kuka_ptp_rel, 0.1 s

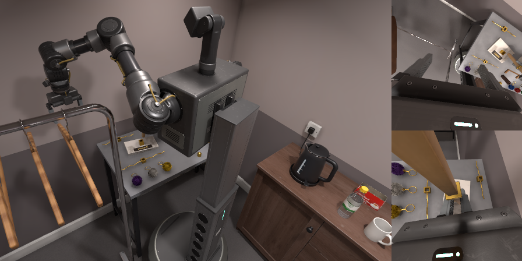R joints 58 37 -94 104 -25 -18 46, 495 -60 173, 27 66 -70, 96 -15 24, 16. L joints 118 -21 120 100 66 22 -167, 536 337 411, 0 0 -100, 0 -100 0, 110. Torso joints 903. Base. Camera -407 685 1038, 45 -66 -60, -77 -63 10

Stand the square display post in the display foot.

R: PTP_REL {A1 -0.49, A2 -0.59, A3 0.90, A4 -0.93, A5 -0.50, A6 0.11, A7 3.70}
R: GRIP(0.0)
